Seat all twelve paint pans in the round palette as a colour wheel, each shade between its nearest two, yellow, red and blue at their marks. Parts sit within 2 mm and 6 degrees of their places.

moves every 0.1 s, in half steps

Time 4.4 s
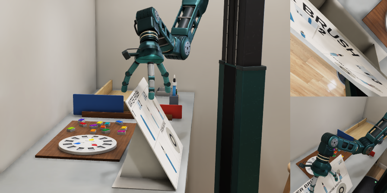C511 R503568636497600497487503599148t500416653i573542653m427542653e530540708

hold
R500494500t500506500i495497500m505497500
R500486500t500512500i490494500m510494500
R498470504i490494500m510494500
R496454508t500509500i491495500m509495500
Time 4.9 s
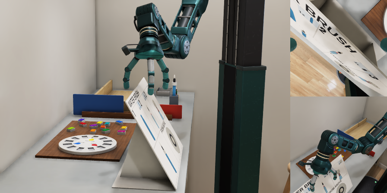C511 R503563637497600497487503599128t500427653i563536653m437536653e529539707

R485440523502500502500t500506500i491495500m509495500
R472430542506502508500t500505500i491495500m509495500
R459440560507502512500t500505500i491495500m509495500
R450458573509502515500t500507500i491495500m509495500
R443478583511504517500t500508500i491495500m510495500
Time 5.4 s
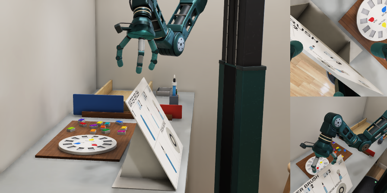C511 R492549651487599501488497599103t500437653i550529653m450529653e524537707

R443494585511504519500t500508500i490494500m510494500
R443508585513504519500t500508500i490494500m510494500
R443516585515504521500t500508500i490494500m510494500
R443522585515504523500t500508500i490494500m510494500
R443526583513504523500t500508500i489494500m511494500
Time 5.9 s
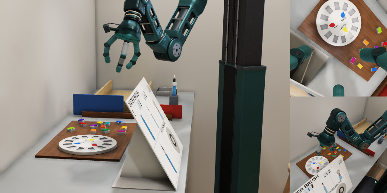C511 R477551672470595512493486599075t500448653i537521653m463521653e521543717

R443530581513504523500t500511500i489494500m511494500
R445534581513504523500t500512500i495497500m505497500
R447536581513504521500t500512500i495497500m504497500
R448540579513504521500t500512500
R448542577511502519500t500503499i493496498m506496498
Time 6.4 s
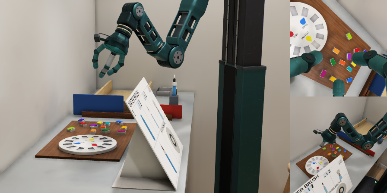C511 R460562697451584524501473596047t500466653i527515653m473516653e525551731

R448546577511502517500t500502500i499500500m501499500
R452542567509502515500t500502499i499499499m502499499
R463536554505502510500t500504500i502501500m498501500
R474526539504502508500
R485516525
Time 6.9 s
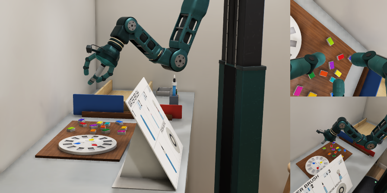C511 R449571712443577530506468595043t500470652i525515652m474515652e529556741

R493508512
R498504504
hold
hold
hold
R500508500e500508500
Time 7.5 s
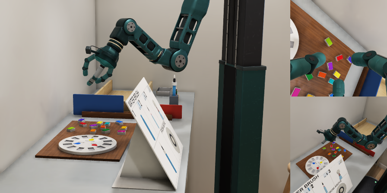C511 R448572713443577530506468595044t500470652i526515652m474515652e529557742

R500520500e500522500
R500534500e500536500
R500544500e502542500
R500554500e506544502
R500550500e504542502
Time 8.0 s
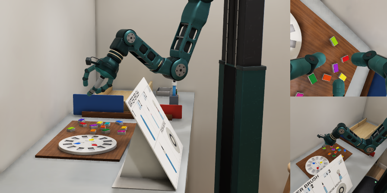C511 R448583713443577530506468595044t500470652i526515652m474515652e530566743

R500542500e502540500
R500534500e498538498
R500536500e498540498
R500540500e500542500
R500544500e502542500
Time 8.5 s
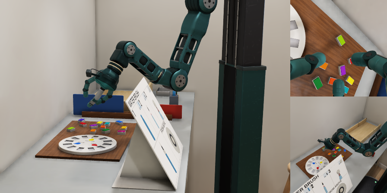C511 R448594713443577530506468595044t500470652i526515652m474515652e530577743

R500542500e502542500
R500540500e500542500
R500538500e500542500
R500534500e498540498
R500522500e496532496
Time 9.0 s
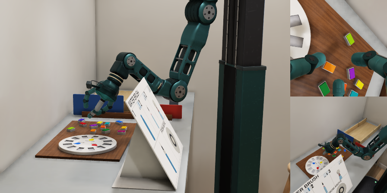C511 R448604713443577530506468595044t500470652i526515652m474515652e530588743

R500508500e496516498
hold
hold
hold
R502502502
R505502510500502500500t500505500i495497500m504497500
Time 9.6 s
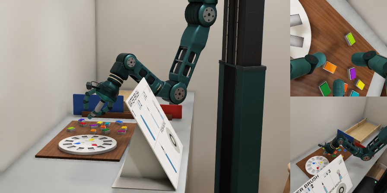C511 R448605713443577530506468595044t500470652i526515652m474515652e529590742

R513504523500506500500i492495500m508495500
R526508545500512500500t500505500i497498500
R536514566500518500500t500505500i496498500m504498500
R545528587502524500500t500505500i498499500m502499500
R551536599502526500500t500502499i496498499m503498499
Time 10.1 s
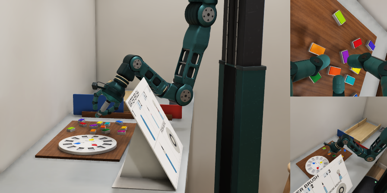C511 R456608728448577537519468593028t500478652i520511652m481511652e538594750

R554532605500528500500t500502500i499499500m501499500
R554524605500528500500t500501500m499500500
R549522593502526500500t500500501
R542524576502522500500t500499500i501501500
R529522554502514500500
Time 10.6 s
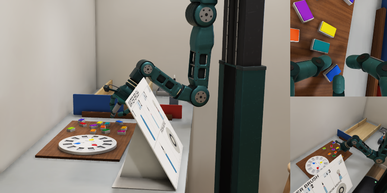C511 R469616755458577548540468586026t500479653i518511652m481511652e556597760

R516518531502508500500t500499500
R505510512
R502504504500502500500
hold
hold
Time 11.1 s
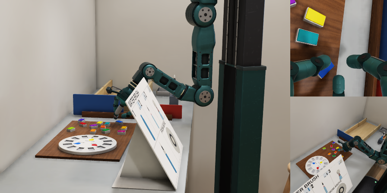C511 R472618759460577550544468584028t500478652i519511652m481511652e560597761

R500512498
R500524498
R500526500
R500520500t500503500i499499500m502499500
R500514500t500505500i497498500m504498500
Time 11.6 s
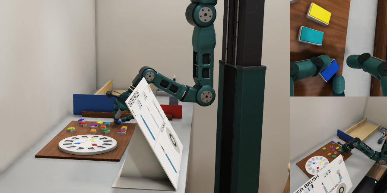C511 R472623759460577550544468584028t500478652i519511652m481511652e562596761

R500508500
Ri497498500m503498500
Rt500502499i498499499m502499499
Rt500506497i495497497m506496496
Rt500509495i491495495m510494494
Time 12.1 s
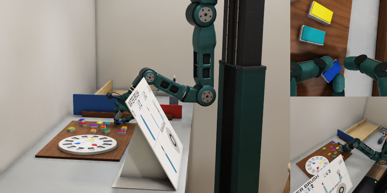C511 R472624759460577550544468584018t500482652i514508650m484509652e562596761

Rt500508496
Rt500508497
R500490500
R498478498
R493472490500496500500
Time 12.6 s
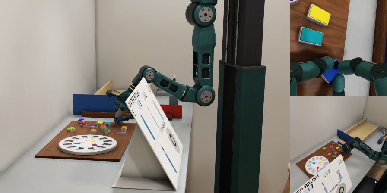C511 R471621759460577550543468584013t500483652i507504647m484509651e562596761

R487470477500490500500
R476470455500480500500
R464470432500472500500
R453472411500464500500
R446476397500458500500
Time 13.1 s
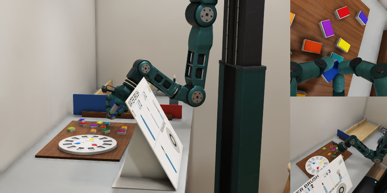C511 R464614744450576541525468591013t500483652i507504647m484509651e551596757

R442486391500454500500
R442496391500454500500
R442500391500454500500
R442500391498454500500
R442500393498454500500
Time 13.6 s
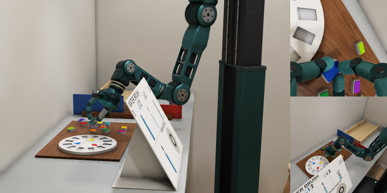C511 R448612713437576517485467593013t500483652i507504647m484509651e533592747

R442500393498454500500
R440500393498454498500
R442502395498454498500
R449514407498460500500
R458524424498468500500
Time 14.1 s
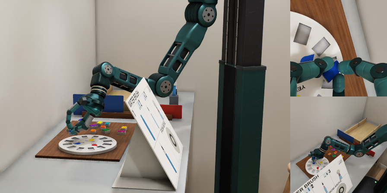C511 R432614681437577489446467578013t500483652i507504647m484509651e515582735

R471526450498476500500
R483520473498486500500
R493512490
R498502498500498502500
hold
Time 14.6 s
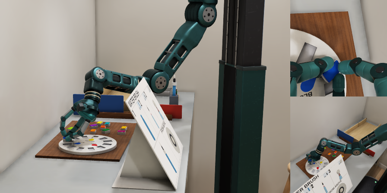C511 R429618675438576483439467573013t500483652i507504647m484509651e510577731

R500502502
hold
R498506500500498498500
R500512498498494498500
R500514500
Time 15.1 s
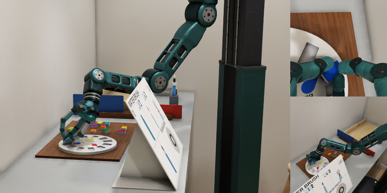C511 R429619675439577480437468571013t500483652i507504647m484509651e510577732

R500512502
R500510500
R502508500t500506497m507496497
Rt500502499m502499499
R500500500t500499500m499500500
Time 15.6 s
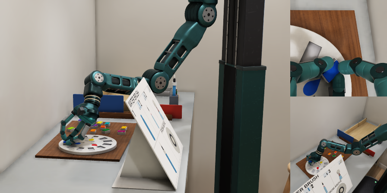C511 R429621675439577480437468571013t500483652i507504647m484509652e510577732

Rt500499500i501501500m499501500
Rt500498500i502501500m499501500
Rt500498500i503502500
Rt500498500m499500499
Rt500498500
Rt500498500
